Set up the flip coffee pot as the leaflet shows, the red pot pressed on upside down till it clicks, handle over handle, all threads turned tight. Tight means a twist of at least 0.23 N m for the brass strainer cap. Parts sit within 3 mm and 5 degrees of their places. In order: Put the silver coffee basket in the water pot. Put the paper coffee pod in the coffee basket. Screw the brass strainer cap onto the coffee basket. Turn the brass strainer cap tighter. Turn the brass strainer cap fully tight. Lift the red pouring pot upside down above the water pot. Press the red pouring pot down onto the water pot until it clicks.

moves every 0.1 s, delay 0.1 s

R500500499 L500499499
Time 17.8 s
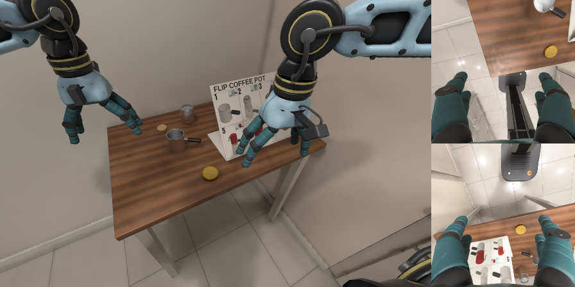C543 R532563314500600500403500477112t519434631i519566631m481566631r481434631e598503275 L439561328500600500597500523112t519566631i519434631m481434631r481566631e401518263

R500497499 L500497499
R500492499e499492501 L500492499e501493501
R500484498e499483501 L500484498e500484501
R500475498e499476501 L500476498e500476501
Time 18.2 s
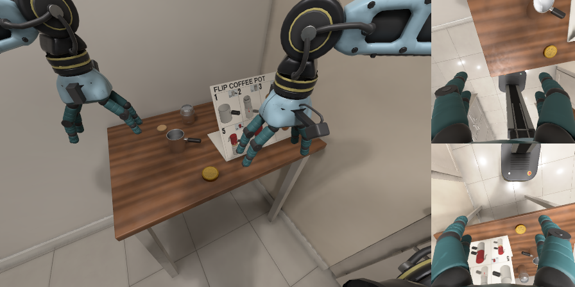C543 R532563314500600500403500477112t519434631i519566631m481566631r481434631e598504275 L439560328500600500597500523112t519566631i519434631m481434631r481566631e401519263

R500469498e499473500 L500469498e501473501
R500468499e499473500 L500468499e502473501
R500471499e498473500 L500470499e502474501
R500474499e499474501 L500474499e501475501
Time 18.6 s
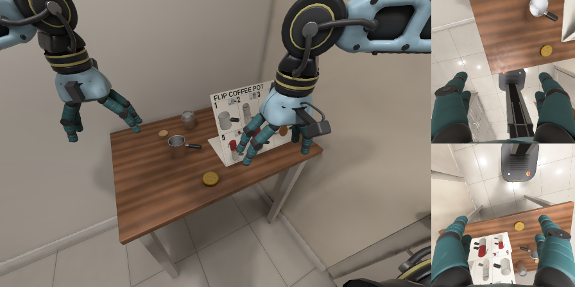C543 R532562314500600500403500477112t519434631i519566631m481566631r481434631e598504275 L439559328500600500597500523112t519566631i519434631m481434631r481566631e402519263

R500474499e499474501 L500474499e501475501
R500473499e499474501 L500474498e501475501
R500474499e499474501 L500474498e501475501
R500474498e499474501 L500474498e500475501
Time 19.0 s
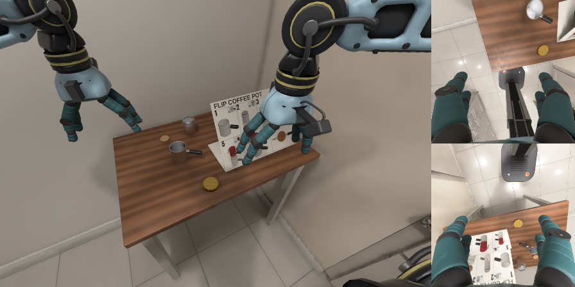C543 R532561314500600500403500477112t519434631i519566631m481566631r481434631e598504275 L439559328500600500597500523112t519566631i519434631m481434631r481566631e402519263

R500476498e499474502 L500476499e500475501
R500481499e500476503 L500481499e499477501
R500489499
hold
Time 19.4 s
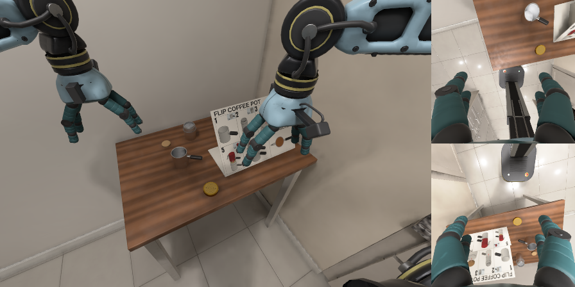C543 R532563314500600500403500477112t519434631i519566631m481566631r481434631e598504275 L439560328500600500597500523112t519566631i519434631m481434631r481566631e402519263

hold
hold
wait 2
R501499499
R504498501501501501500
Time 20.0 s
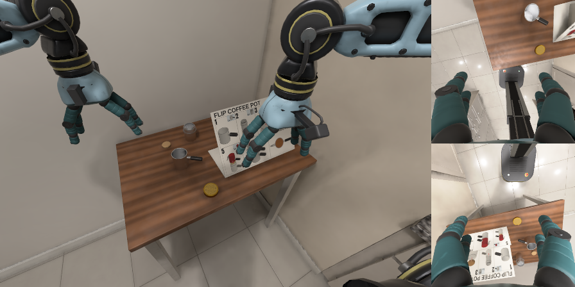C543 R532563314500600500403500477112t519434631i519566631m481566631r481434631e598503275 L439561328500600500597500523112t519566631i519434631m481434631r481566631e401519263

R510495503502502501500e506501494
R517493505502504502500e510502489
R523491507503505503500e514503484
R529489508503506504500e518507481
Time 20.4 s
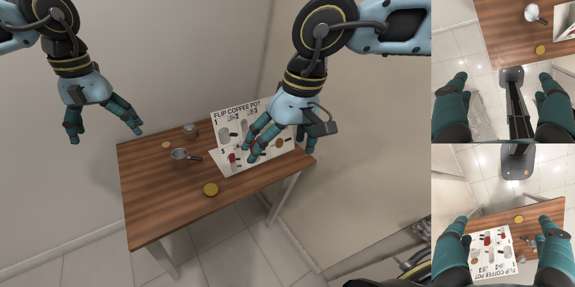C543 R536562316498600501402498480112t519434631i519566631m481566631r481434631e600504273 L439561328500600500597500523112t519566631i519434631m481434631r481566631e401519263

R533488508503506506500e521511477
R537489507503506507500e524515475
R538491506503505509500e526520474
R538493504503504510500e526525475
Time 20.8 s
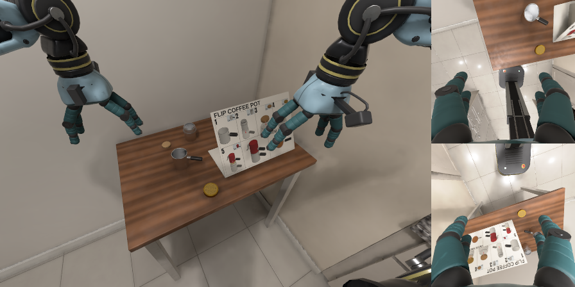C543 R545558319491599505401492486112t519434631i519566631m481566631r481434631e608508266 L439561328500600500597500523112t519566631i519434631m481434631r481566631e401519263

R536497502503503512500e526531477
R532501500502500513500e525536481
R524505499502497514500e523541487
R515509498501493514500e519544495
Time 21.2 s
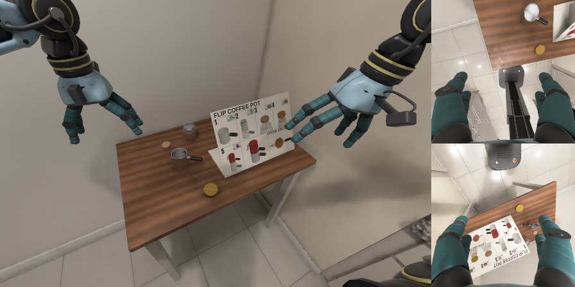C543 R559557320474596509404475488112t519434631i519566631m481566631r481434631e618520257 L439561328500600500597500523112t519566631i519434631m481434631r481566631e401519263

R505513499501489514500e515546503
R494514499502485514500e510546512
R483514499502481512500e506545521
R473512498503477510500e501540531
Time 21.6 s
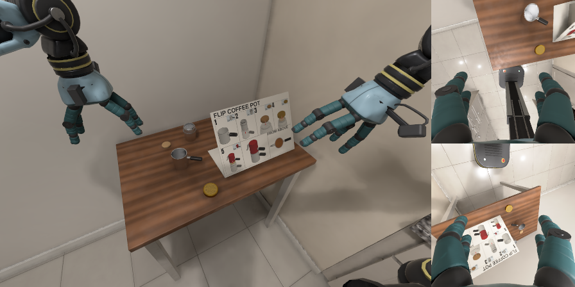C543 R561561321458591507411461478112t519434631i519566631m481566631r481434631e623535256 L439561328500600500597500523112t519566631i519434631m481434631r481566631e401519263

R465510498504474507500e494534538
R460507497505471504500e489525542
R458506495506470501500e485514543 Le501498501
R459503493508470497500e482502542 Le502498501
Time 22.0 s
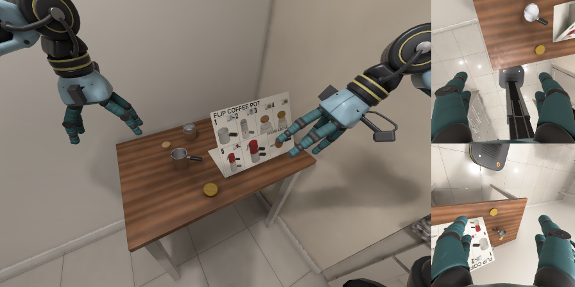C543 R548565320449586494428454447112t519434631i519566631m481566631r481434631e622548267 L439561328500600500597500523112t519566631i519434631m481434631r481566631e401519263

R461502492509471493500e479492540
R466500492510472490500e477481537
R472500492510475488500e478476531
R479500494510478486500e479470524 L499499498
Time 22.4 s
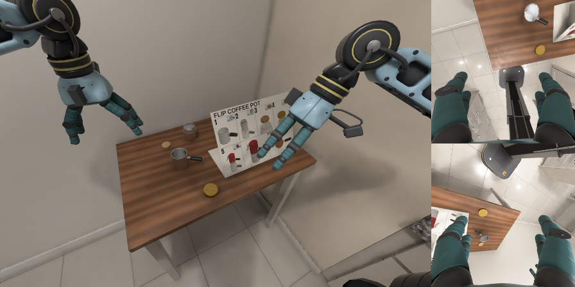C543 R537566318457590487446464424112t519434631i519566631m481566631r481434631e616546281 L439561328500600500597500523112t519566631i519434631m481434631r481566631e401518262

R486500495510480485500e480470519
R492499497510483485500e481468513
R497499499509486485500e483468508
R500498500508489486500e485469504
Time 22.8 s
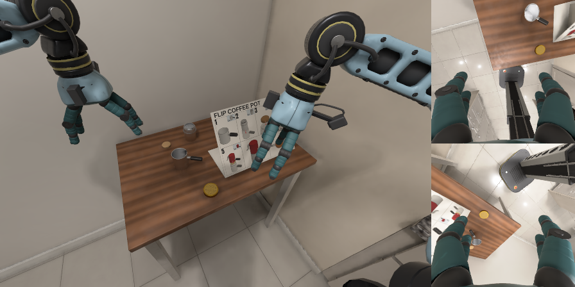C543 R531567317479597491465484408112t519434631i519566631m481566631r481434631e609536289 L439561328500600500597500523112t519566631i519434631m481434631r481566631e401518262

R503497501507492487500e487472501
R504497502506494489500e490477499
R505497502505496491500e490481499
R504497501504497493500e493486499
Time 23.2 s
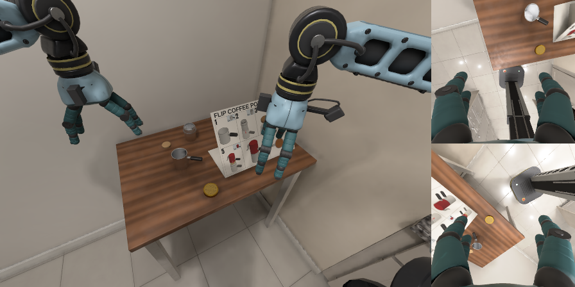C543 R533566318495600497472496404112t519434631i519566631m481566631r481434631e605526289 L439561328500600500597500523112t519566631i519434631m481434631r481566631e401518262

Re495491499
hold
hold
hold
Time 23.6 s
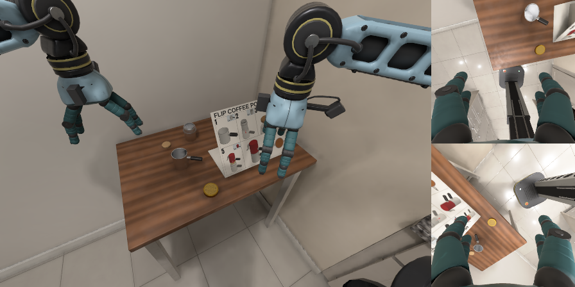C543 R534565318500600500474500403112t519434631i519566631m481566631r481434631e603522289 L439560328500600500597500523112t519566631i519434631m481434631r481566631e401518262

hold
hold
R500499498
R500499497
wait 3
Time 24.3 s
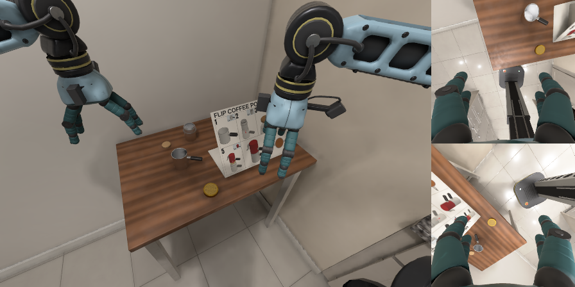C543 R534565318500600500474500403112t519434631i519566631m481566631r481434631e603522288 L439560328500600500597500523112t519566631i519434631m481434631r481566631e401518262

hold
B504498501
B510496503
B517493506
B524490508
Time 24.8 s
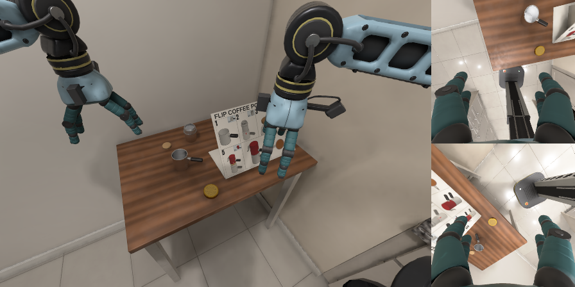C543 R534565319500600500474500403112t519434631i519566631m481566631r481434631e603522289 L439560329500600500597500523112t519566631i519434631m481434631r481566631e402518263

B531487510
B536485511
B541483513
B545481515
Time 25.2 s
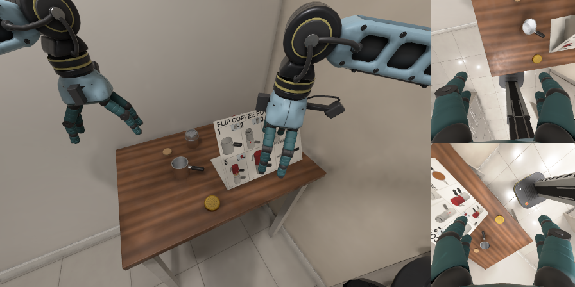C543 R534565319500600500474500403112t519434631i519566631m481566631r481434631e603522286 L439561329500600500597500523112t519566631i519434631m481434631r481566631e401518261

B549480516
B552479516
B554478517
B554478518
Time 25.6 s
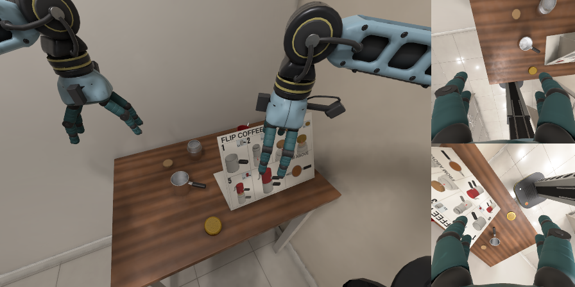C543 R534565318500600500474500403112t519434631i519566631m481566631r481434631e603522285 L439560329500600500597500523112t519566631i519434631m481434631r481566631e401518261

B554478517
B554478517
B552479517
B549480516
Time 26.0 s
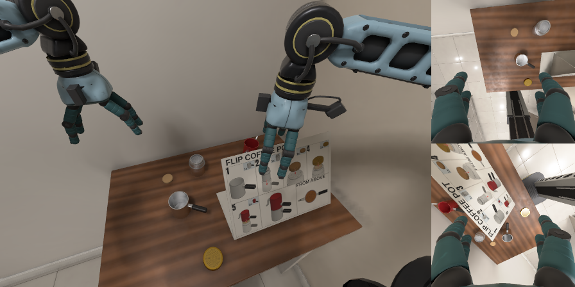C543 R534565318500600500474500403112t519434631i519566631m481566631r481434631e603522288 L439560328500600500597500523112t519566631i519434631m481434631r481566631e401518262

B546481514
B541482513
B536485512
B531487510
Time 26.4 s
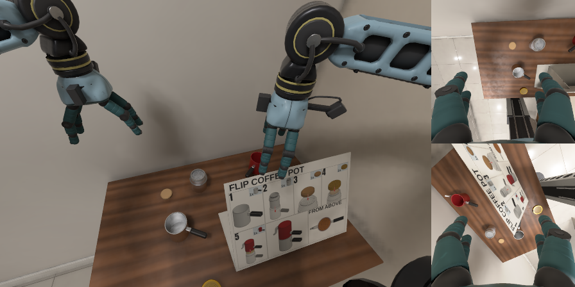C544 R534565318500600500474500403112t519434631i519566631m481566631r481434631e603522285 L439561328500600499597500523112t519566631i519434631m481434631r481566631e401518260

B525490508
B518492506
B511495504
hold
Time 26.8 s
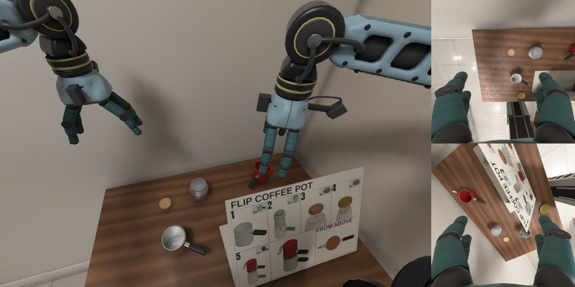C544 R534565317500600500474500403112t519434631i519566631m481566631r481434631e604522286 L439561328500600499597500523112t519566631i519434631m481434631r481566631e401518260

hold
hold
hold
hold
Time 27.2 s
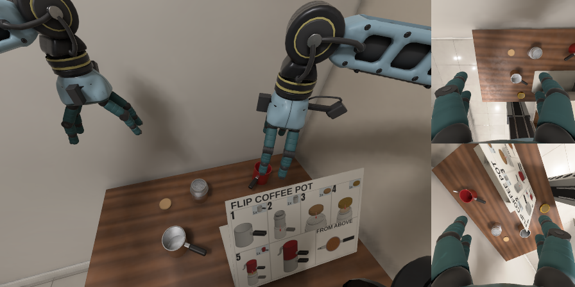C543 R534565318500600500474500403112t519434631i519566631m481566631r481434631e604522289 L439560328500600500597500523112t519566631i519434631m481434631r481566631e401518263

hold
hold
hold
hold
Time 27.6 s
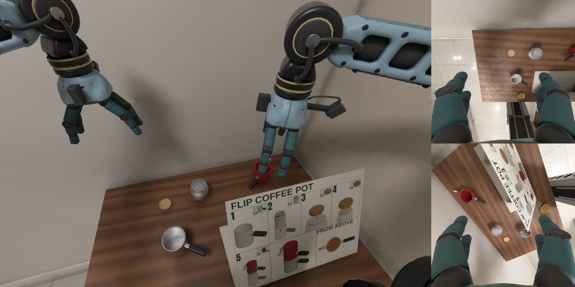C544 R534565318500600500474500403112t519434631i519566631m481566631r481434631e603522288 L439561328500600499597500523112t519566631i519434631m481434631r481566631e401518262

hold
hold
hold
R490512504t500506500i500494500m500494500r500506500
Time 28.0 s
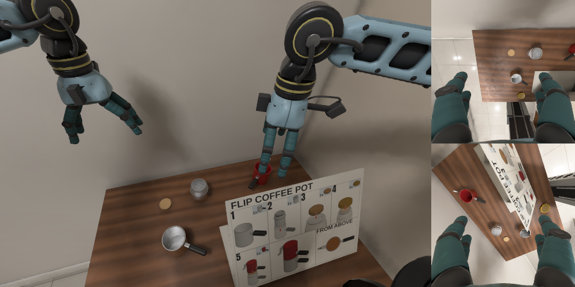C543 R534565318500600500474500403112t519434631i519566631m481566631r481434631e603522289 L439560328500600500597500523112t519566631i519434631m481434631r481566631e401518262

R480525509t500512500i500488500m500488500r500512500
R470538513t500512500
R465544516t500511500i500489500m500489500r500511500
R463547518t500511500i500489500m500489500r500511500
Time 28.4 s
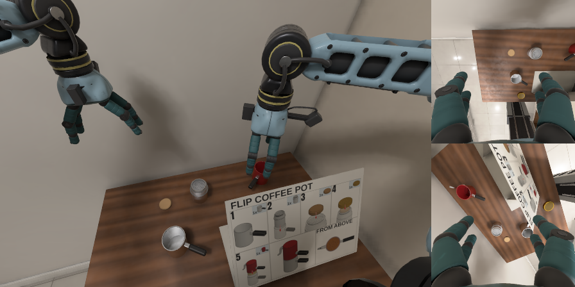C543 R528572321500600499474499403096t519444631i519557632m481557632r481443632e599522293 L439560328500600500597500523112t519566631i519434631m481434631r481566631e401518263

R463548518t500507500i500493500m500493500r500507500
R463548517t500509501i500485501m500485501r500515501e462508525
R463548517t500503500i500497500m500497500r500503500e460510524
R463548517t500500499
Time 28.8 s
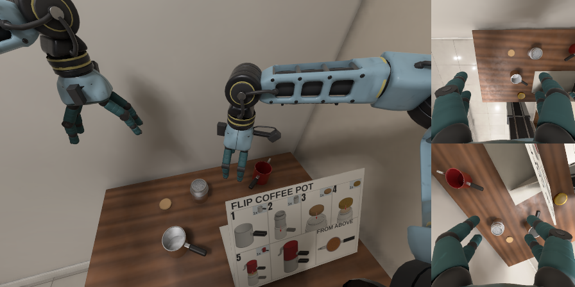C543 R514591328501600499474499403072t519456632i519544632m481544632r481456632e587524302 L439560328500600500597500523112t519566631i519434631m481434631r481566631e402518262

R463548518t500515498i500479497m500479497r500521497
R463548518t500500499i500500499m500500499r500500499
R463548518
R463547517t500492500
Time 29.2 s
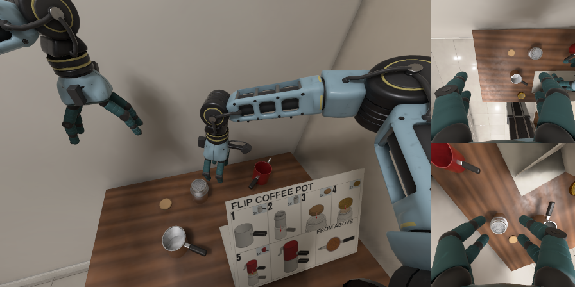C543 R501608335501600499474499403057t519462631i519535631m481535631r481465631e572530310 L439561328500600500597500523112t519566631i519434631m481434631r481566631e402518262

R464546517
R469541514
R475533511
R484521507
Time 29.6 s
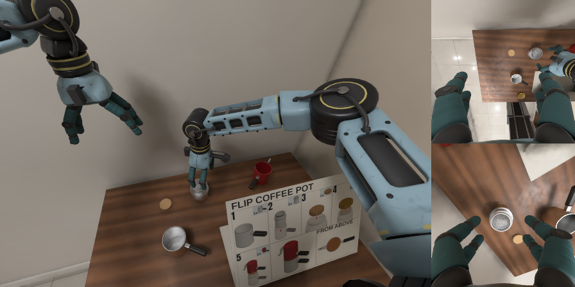C543 R489623341501600499474499403071t519456631i519543631m481543631r481457631e557540313 L439561328500600500597500523112t519566631i519434631m481434631r481566631e402518262

hold
hold
hold
hold
